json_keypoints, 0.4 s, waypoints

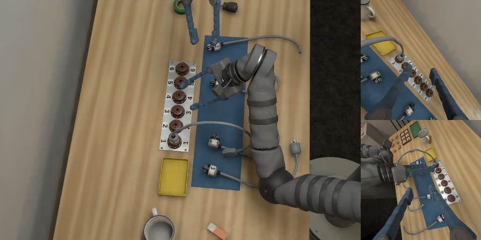R 640 -68 288, -30 55 -78, 95 11 -29, 45. L 635 64 181, 67 31 -68, 70 -58 42, 52. Camera 378 610 1498, 18 -33 -93, -93 -37 -5
{"right": {"points": [676.1, -133.4, 381.4, 609.1, -71.3, 297.0, 671.4, -64.0, 278.3]}, "left": {"points": [555.0, 26.9, 262.6, 660.1, 43.1, 196.3, 609.7, 85.2, 166.2]}}

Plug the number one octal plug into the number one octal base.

{"right": {"points": [675.9, -133.8, 381.3, 609.1, -71.3, 297.0, 671.4, -64.0, 278.4]}, "left": {"points": [551.9, 19.2, 316.4, 657.3, 36.6, 251.0, 607.1, 79.0, 221.1]}}
